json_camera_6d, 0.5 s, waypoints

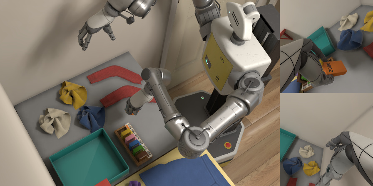R -162 -200 1312, -6 52 85, -94 26 -22, 104, tips 9 -10 133, 25 112 135, 7 113 135, -11 113 131. L -30 82 1570, -12 55 82, 79 -44 42, 23, tips 14 -23 134, 16 -74 135, 7 -49 67, -11 -47 60. Base. Camera 1504, 6 -52 -85
{"right": {"position": [-0.162, -0.200, 1.312], "rotation": [0.341, 0.812, -0.474, -0.938, 0.263, -0.224], "gripper": 0.104, "thumb": [0.009, -0.010, 0.133], "index": [0.025, 0.112, 0.135], "middle": [0.007, 0.113, 0.135], "ring": [-0.011, 0.113, 0.131]}, "left": {"position": [-0.030, 0.082, 1.570], "rotation": [-0.597, -0.704, 0.385, 0.793, -0.444, 0.417], "gripper": 0.023, "thumb": [0.014, -0.023, 0.134], "index": [0.016, -0.074, 0.135], "middle": [0.007, -0.049, 0.067], "ring": [-0.011, -0.047, 0.060]}, "base": [0.000, 0.000, 0.000]}

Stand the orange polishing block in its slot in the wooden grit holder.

{"right": {"position": [-0.162, -0.200, 1.312], "rotation": [0.341, 0.811, -0.475, -0.938, 0.263, -0.224], "gripper": 0.104, "thumb": [0.009, -0.010, 0.133], "index": [0.025, 0.112, 0.135], "middle": [0.007, 0.113, 0.135], "ring": [-0.011, 0.113, 0.131]}, "left": {"position": [-0.069, 0.111, 1.528], "rotation": [-0.548, -0.261, 0.795, 0.814, -0.385, 0.434], "gripper": 0.007, "thumb": [0.015, -0.037, 0.131], "index": [0.018, -0.060, 0.132], "middle": [0.007, -0.048, 0.068], "ring": [-0.011, -0.046, 0.060]}, "base": [0.000, 0.000, 0.000]}
